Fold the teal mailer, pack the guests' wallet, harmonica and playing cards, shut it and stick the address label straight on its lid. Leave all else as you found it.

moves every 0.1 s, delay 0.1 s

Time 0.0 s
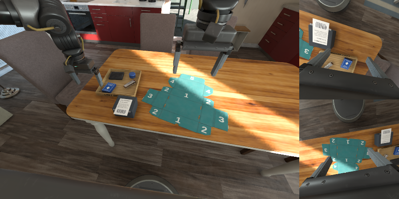C549 R534558329500600500401500512110e568470270 L423598361500600500401500511110e385513315

hold
B503500504
B512500513
B524501527
L499502502 B536501541
R498502505 B547502552
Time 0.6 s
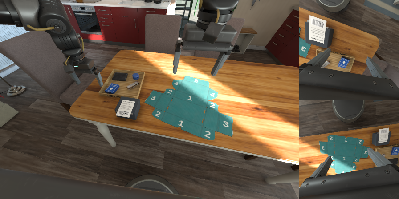C549 R533558330500600501401500512110e569470269 L423597361500600501401500511110e386513316

B555503560
R498500501 L498500500 B562504570
B566504573
B569505576
B569505576
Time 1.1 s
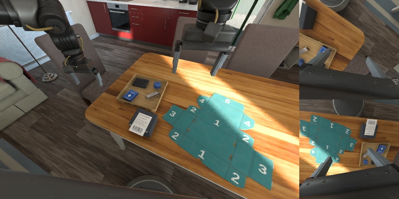C549 R533558330500600500401500511110e569470265 L422598361500600500401500511110e386513314

B566505573
B561504566
B554503559
B546503550
R501499498 L501499499 B535502539
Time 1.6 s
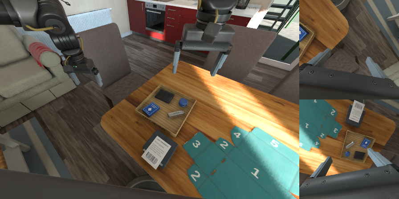C549 R533558329500600500401500512110e568470270 L422598361500600500401500511110e385513314

B523501525
B512501511
R503498495 L503497497 B503501501
B499501492
B499501484
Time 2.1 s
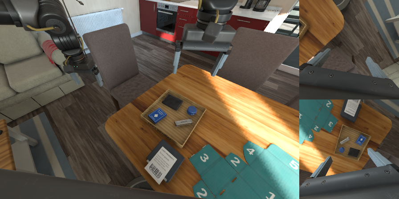C549 R534558329500600500401500512110e568470271 L423598361500600500401500511110e385513314

R500501501 B500501476
B500501468
R501501501 L501501502 B500501459
L502499500 B500501451
B500501445
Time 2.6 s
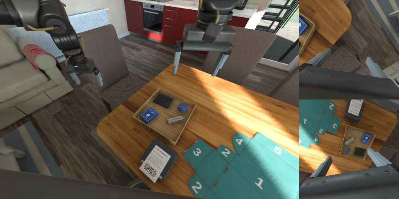C549 R534558329500600500401500512110e568470272 L423598361500600500401500511110e384513312

B500501440
B500501434
R500500500 B501501428
L501500500 B501501423
B500501420
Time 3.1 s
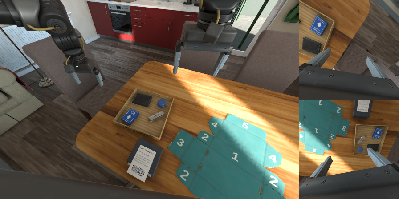C549 R534558329500600500401500512110e568470272 L423598361500600500401500511110e383513312

B500501416
B501501416
R500499499 B501501414
L500500500 B501501411
B501501411
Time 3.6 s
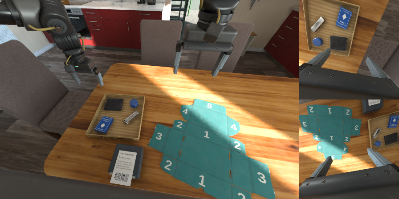C549 R534558329500600500401500512110e569470270 L423598361500600500401500511110e386513315

B501501413
B500501414
B501501416
B501501421
B501501422
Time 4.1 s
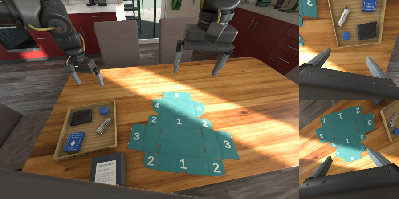C549 R534558329500600500401500512110e569470270 L423598361500600500401500511110e386513315

B501501426
B501501431
B501501437
B501501443
R499500500 L499500500 B501501451
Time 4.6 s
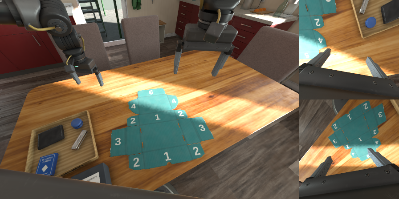C549 R534558329500600500401500512110e569470270 L423598361500600500401500511110e385513315

L498500500 B501501457
R499500500 B501501465
B501501472
L499500499 B501502480
R499500500 B501502488
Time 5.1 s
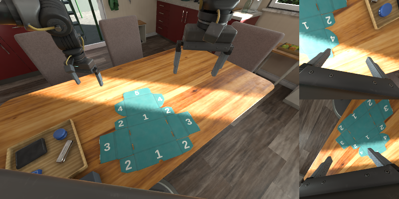C549 R534558329500600500401500512110e568470271 L423598361500600500401500511110e385513314

R498500500
hold
hold
hold
hold
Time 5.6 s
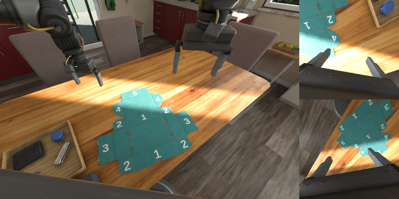C549 R534558329500600500401500512110e568470271 L423598361500600500401500511110e385513315

R499524492496509504500e524514523 B500500500
R497548484491518507500e548532546
R499564480488524509500e557545556
R500564481489525509500
R498562479489524509500
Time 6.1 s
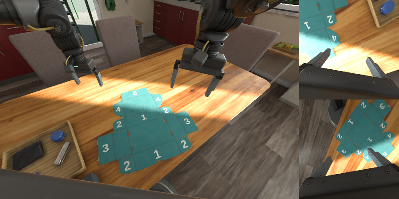C549 R532580322488599489408493539110e586484288 L423598361500600500401500511110e385513314

R495560477489524509500
R495560478489524509500e539558535
R497563479489525509500
R498562480489524510500
R498562479489524510500e536571519
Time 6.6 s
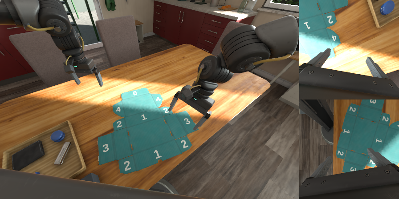C549 R531610312467592480433492574110e604512304 L423598361500600500401500511110e385513314

R497562478489524509500e537578514
R497561480489523509500
R497559484490520508500e529578501
R498553489493516506500
R498536495496509503500
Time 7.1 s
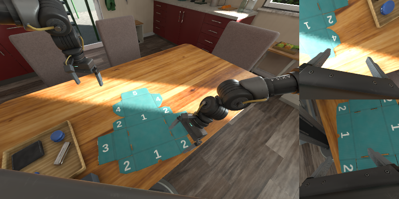C549 R529639304447583480464499593110e618548308 L423598361500600500401500511110e385513314

R499520499
R499507501
hold
R500500500
hold
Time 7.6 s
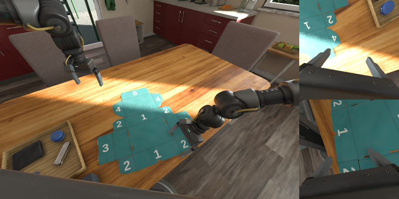C549 R529644304446582481467500594110e619553308 L423598361500600500401500511110e385513315

hold
R500507500
R500513499
R501515499
R501510500
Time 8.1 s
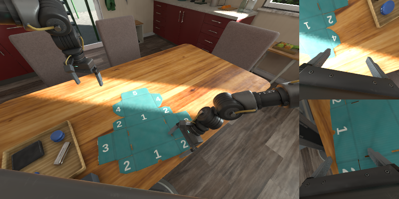C549 R529647303446582481467500594110e619555308 L423598361500600500401500511110e385513315

R503508500500501500500
R505507501
R507507502
R508507502498500498494
R507507501
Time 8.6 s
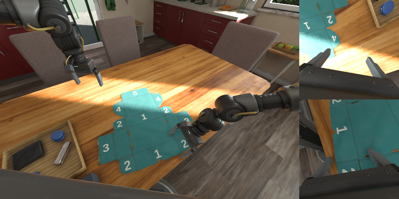C549 R530648304444581482466498594110e621558307 L423598361500600500401500511110e386513315

R506507499498501497474
R505506497
R503507495
hold
R502506496
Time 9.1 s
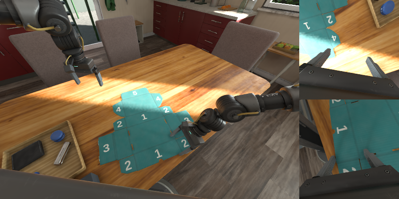C549 R531648304444581483467497594087e622557306 L423598361500600500401500511110e385513315

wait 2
R503503499497503498500
R504500503497507498500
R505500508497512498500
R504500513498515499500
R503500515499517499500
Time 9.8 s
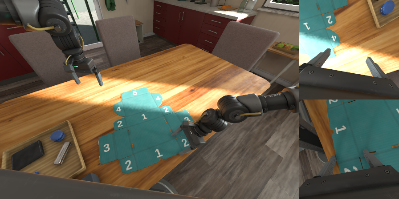C549 R532647305444582487477499597084e624557304 L423598361500600500401500511110e385513315

R501501516499517500500
R500501518499517500500
R500501518500516500500e500502499
R500501516500514499500
R500501513500511499500
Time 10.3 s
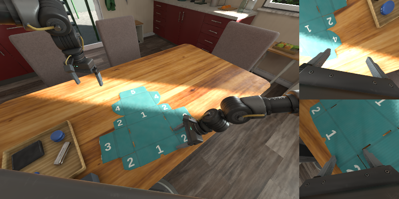C549 R532647313442582502504500600083e626559303 L423597361500600500401500511110e385513315

R500501508500507500500
R500501503500503500519
R500500500
hold
hold
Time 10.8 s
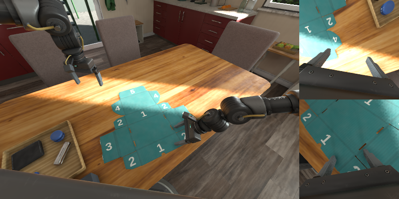C549 R532647316443582507513500599099e626559303 L423597361500600500401500511110e385513315

R500497500
R500483500
R500468500
R500466500
R500476499
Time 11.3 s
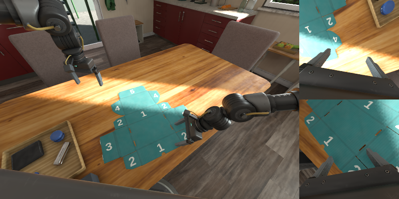C549 R532639316443582507513500599102e627552302 L423597361500600500401500511110e385513315

R499488499
R500496500
hold
hold
hold
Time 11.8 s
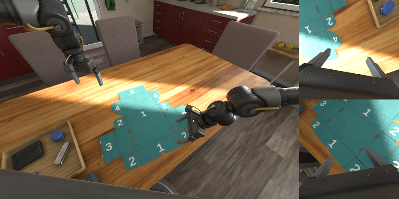C549 R532635316443582507512500599102e627550301 L423597361500600500401500511110e385513315

R500503497500488500507e495496504
R501505494500476500500
R501507494500468500500
R501508494500469500500
R500513495500473500500
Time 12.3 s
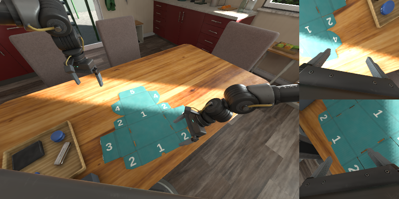C549 R533637314443582493487500599109e624549304 L423598361500600500401500511110e385513315

R500517497500480500500
R500517499500488500500
R500513500
R500507500
hold
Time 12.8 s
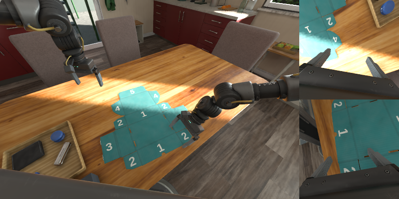C549 R533644313448582476458500591109e617552309 L423598361500600500401500511110e385513315

hold
hold
R501507500
R503513501
R503514500
R502509501
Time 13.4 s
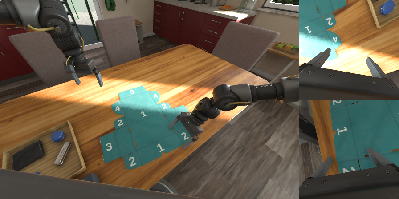C549 R533647313448582476458500591109e617554309 L423598361500600500401500511110e385513315

R502506501
R504506501499500499496
hold
R504505500498501498480
R504505498
